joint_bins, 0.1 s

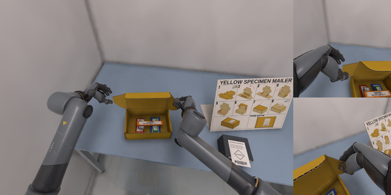R joints 1 35 -40 114 -22 -60 125, 557 -148 964, 54 46 -70, 65 -76 0, 0, tips 17 39 123, 24 52 125, 6 54 123, -13 56 120. L joints -4 19 -10 124 21 -62 49, 551 178 1019, 22 -58 -78, -96 -29 -5, 39, tips 17 -19 124, 26 -74 125, 6 -74 124, -15 -75 121. Torso joints 769. Base. Head 0 50. Camera 127 0 1519, 64 0 -77, 0 -100 0

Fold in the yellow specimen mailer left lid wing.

128 128 128 128 128 128 128 1 128 128 128 128 128 128 128 128 128 128 128 128 129 122 127 126 115 126 138 103 128 128 128 128 128 128 128 128 128 128 128 128 128 128 128 128 128 128
